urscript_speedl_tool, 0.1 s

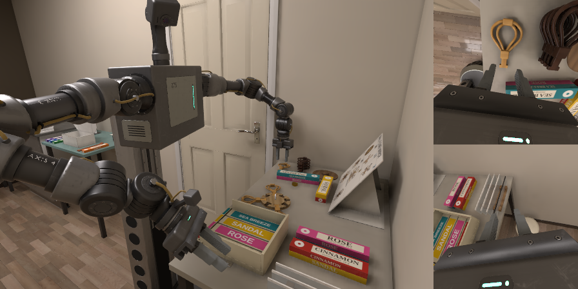R -1 373 405, 76 64 -15, -19 0 -98, 36. L 365 507 1300, 0 100 0, 76 0 -65, 42. Base. Camera 1423, -1 30 95, 100 4 0

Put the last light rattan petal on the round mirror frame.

speedl(in_tool([0.000, 0.000, 0.000, 0.00, 0.00, 0.00]), a=5) # right
rq_move(172) # right
speedl(in_tool([0.021, -0.008, 0.102, 0.01, -0.03, -0.24]), a=5) # left
rq_move(157) # left
set_base([0.000, 0.000, 0.00])
